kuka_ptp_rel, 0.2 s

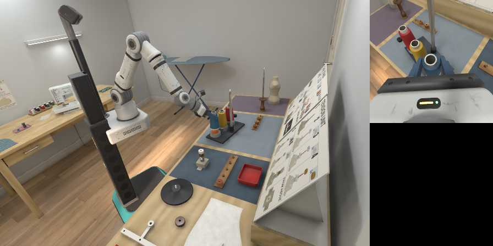R joints 66 34 116 109 33 37, 404 -504 946, 70 -32 -64, -41 -91 0, 45. Torso joints 514. Base. Camera -280 -1284 1493, 46 75 -48, 80 -58 -15

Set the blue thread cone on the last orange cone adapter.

PTP_REL {A1 0.04, A2 2.04, A3 0.04, A4 2.86, A5 0.81, A6 -3.48}
GRIP(34.8)
